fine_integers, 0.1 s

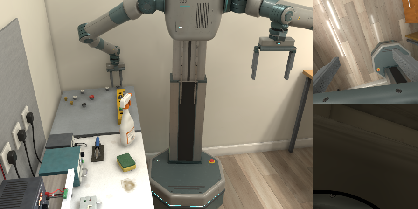R -287 -506 36, 0 0 -100, -32 95 0, 53. L 501 304 443, 0 0 -100, 0 -100 0, 128. Base. Camera 1694 -130 948, -88 -4 -48, -4 100 -1
-28671,-50647,3556,-5135,30992,4,5298,50113,30391,44292,31414,-2,-34,12800,0,0,0

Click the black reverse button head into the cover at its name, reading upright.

-28707,-50639,2345,-5131,30972,-4,5298,50138,30397,44279,31410,-1,-17,12800,5,5,-2
